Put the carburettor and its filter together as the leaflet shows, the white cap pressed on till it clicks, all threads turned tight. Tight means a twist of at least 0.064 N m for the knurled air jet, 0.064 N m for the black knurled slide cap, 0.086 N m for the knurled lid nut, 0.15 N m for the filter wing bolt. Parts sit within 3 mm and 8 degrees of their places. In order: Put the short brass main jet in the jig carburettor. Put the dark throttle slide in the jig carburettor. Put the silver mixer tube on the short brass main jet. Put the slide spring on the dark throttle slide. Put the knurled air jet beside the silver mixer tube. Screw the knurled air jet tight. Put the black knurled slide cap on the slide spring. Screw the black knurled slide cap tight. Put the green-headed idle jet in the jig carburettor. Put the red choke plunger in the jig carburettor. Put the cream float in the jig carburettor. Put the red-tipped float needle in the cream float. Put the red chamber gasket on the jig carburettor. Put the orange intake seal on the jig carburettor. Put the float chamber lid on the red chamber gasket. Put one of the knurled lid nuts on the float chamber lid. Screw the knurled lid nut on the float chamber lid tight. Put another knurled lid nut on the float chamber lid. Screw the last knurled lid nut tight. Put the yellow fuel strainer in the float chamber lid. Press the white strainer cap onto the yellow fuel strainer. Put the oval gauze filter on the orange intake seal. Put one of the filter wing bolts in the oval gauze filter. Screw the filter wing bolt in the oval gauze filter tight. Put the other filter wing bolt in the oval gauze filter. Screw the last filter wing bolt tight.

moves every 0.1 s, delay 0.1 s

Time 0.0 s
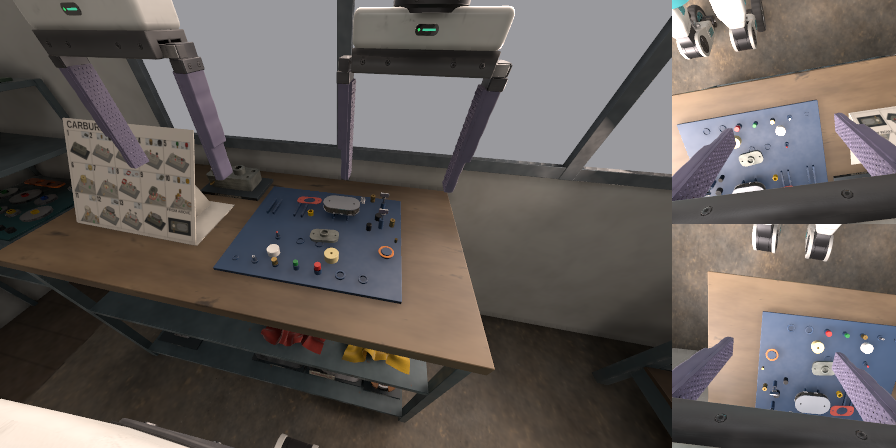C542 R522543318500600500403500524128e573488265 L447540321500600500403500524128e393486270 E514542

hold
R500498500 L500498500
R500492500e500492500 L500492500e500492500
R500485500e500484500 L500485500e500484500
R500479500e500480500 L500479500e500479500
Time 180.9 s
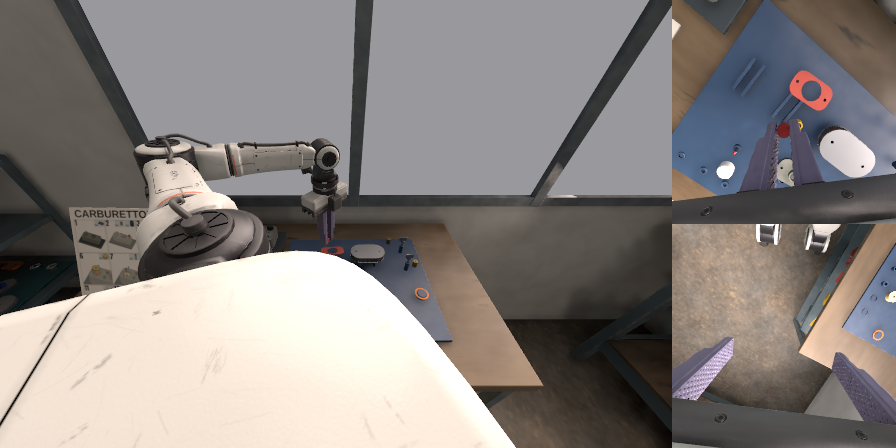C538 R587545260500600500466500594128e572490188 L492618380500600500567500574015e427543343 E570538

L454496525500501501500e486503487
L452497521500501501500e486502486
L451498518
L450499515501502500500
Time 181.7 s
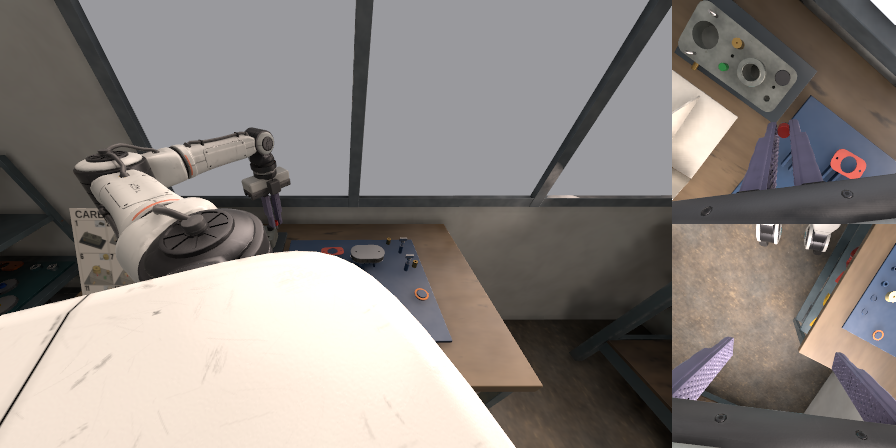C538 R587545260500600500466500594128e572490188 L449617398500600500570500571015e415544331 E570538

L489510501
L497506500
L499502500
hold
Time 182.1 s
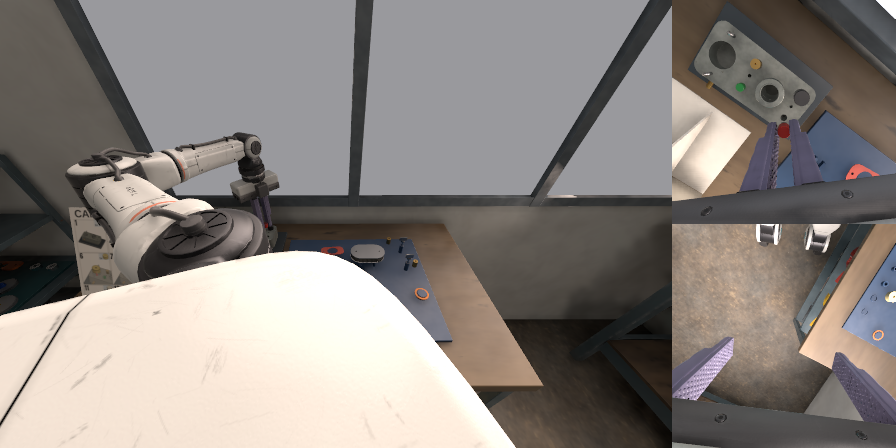C538 R587545260500600500466500594128e572490188 L442620399500600500571500571015e413545330 E570538

hold
hold
L500505501
L500510501500501500500
L500511501
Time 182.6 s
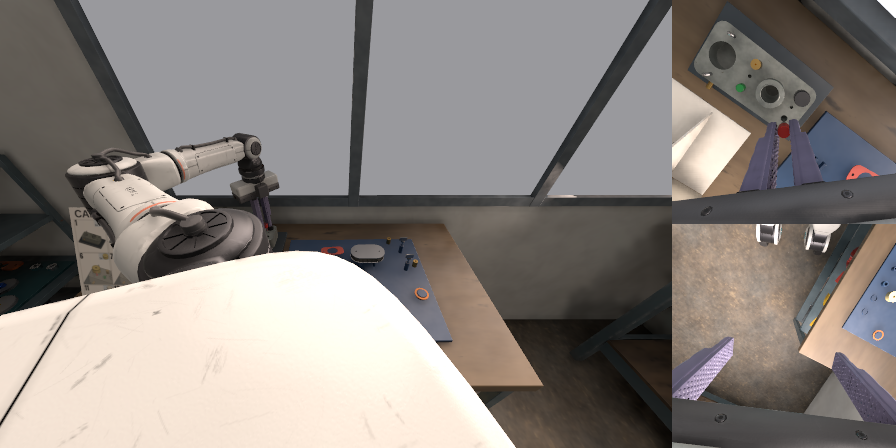C538 R587545260500600500466500594128e572490188 L442621399500600500570500571015e414545330 E570538

L500510501
L500506501
L501502500
hold
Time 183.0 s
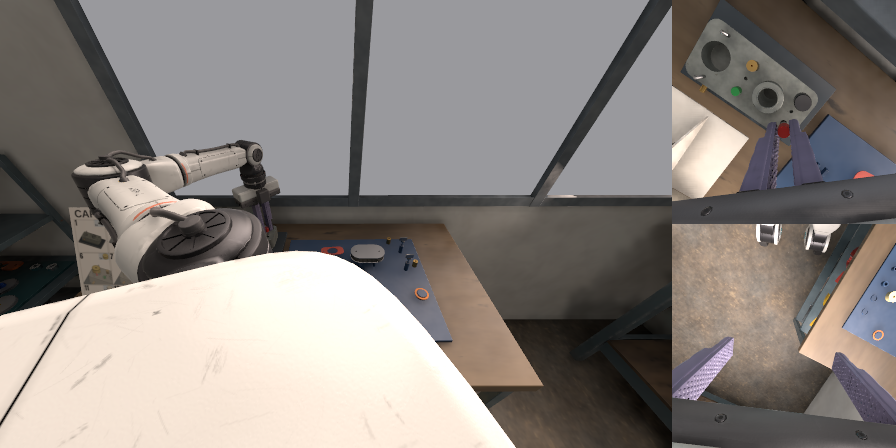C538 R587545260500600500466500594128e572490188 L442625399500600500571500570015e414546330 E570538

hold
hold
L499503500
L499505499
L500505500
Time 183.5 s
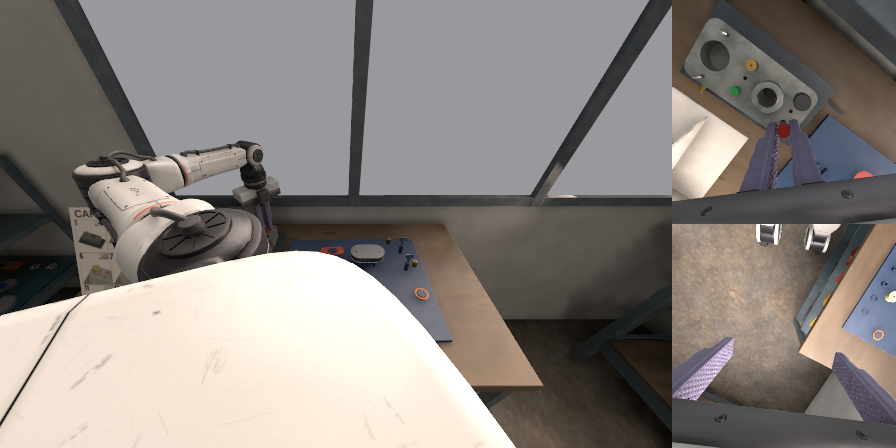C538 R587545260500600500466500594128e572490188 L442625399500600500571500570015e414546330 E570538

L500505500
L500507500
L500510500
L500508500
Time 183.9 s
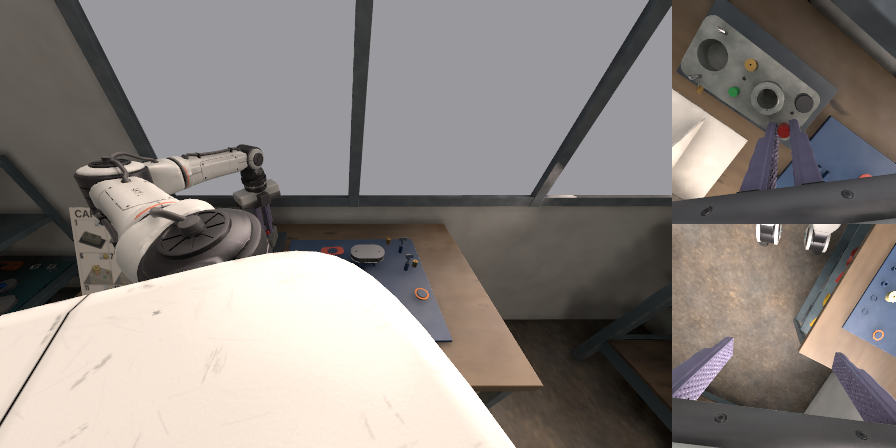C538 R587545260500600500466500594128e572490188 L442628399500600500571500570015e414547331 E570538

L500505500
L500503500
hold
hold
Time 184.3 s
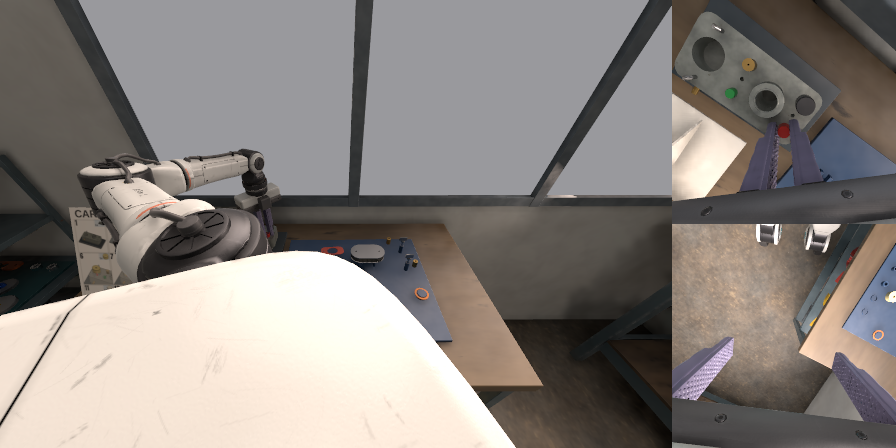C538 R587545260500600500466500594128e572490188 L442630399500600500571500570015e415547331 E570538

L500501500500500499510
L500501500500500499506
hold
hold
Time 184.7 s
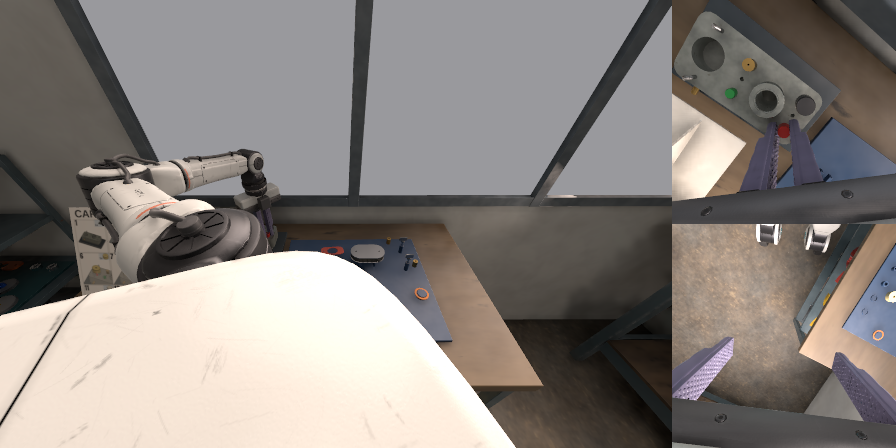C538 R587545260500600500466500594128e572490188 L442630399500600500571500570015e414547331 E570538

hold
hold
hold
hold
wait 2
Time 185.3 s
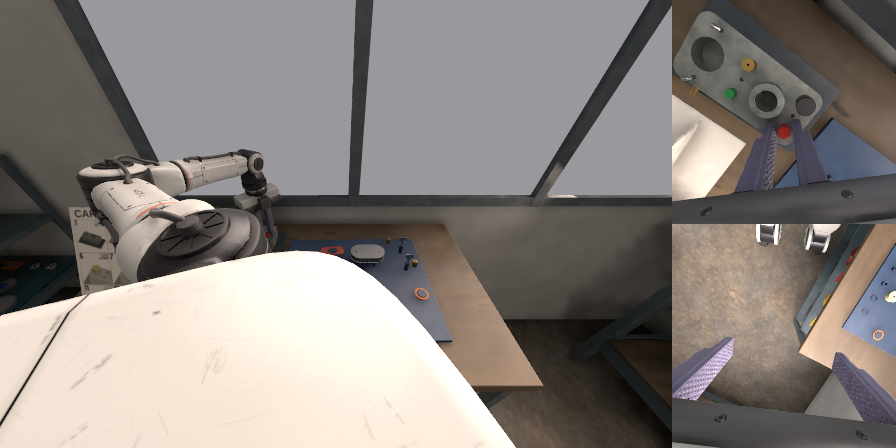C538 R587545260500600500466500594128e572490188 L442631399500600500571500570021e414547331 E570538

L500494500
L502488499500500500526
L510485493
L521485486500501500500e496498495
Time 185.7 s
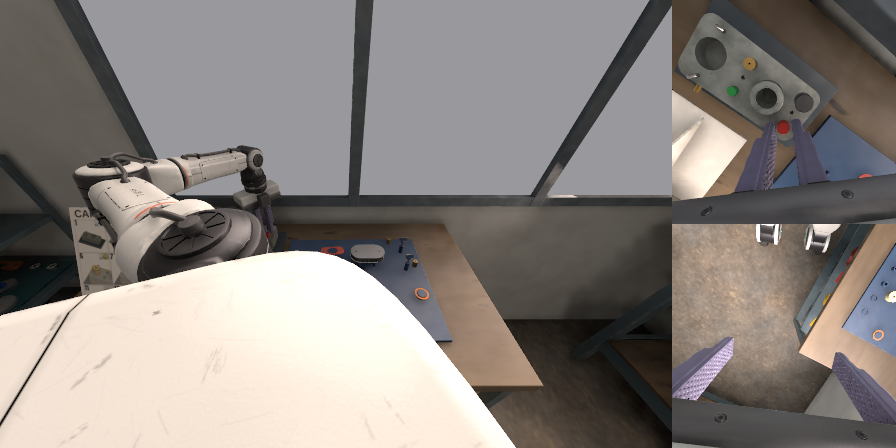C538 R587545260500600500466500594128e572490188 L443627398500600500571500570021e414546330 E570538

L531489478500502501500e497500496
L538494473500503500500
L542498471499503500500
L542499471499503500500
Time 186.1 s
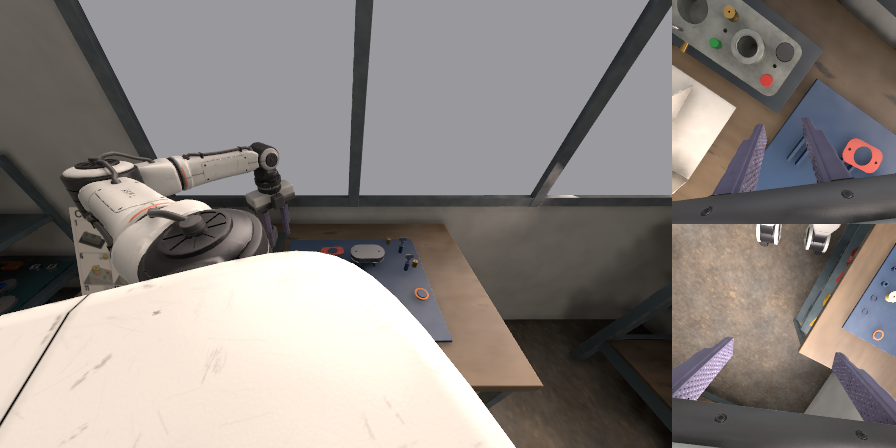C538 R587545260500600500466500594128e572490188 L457623388500600501573500568047e412546328 E570538

L542500471e504500506
L542501471500502499500e507502509
L542501471499503499500e511502513
L542502471499503500500e515501517
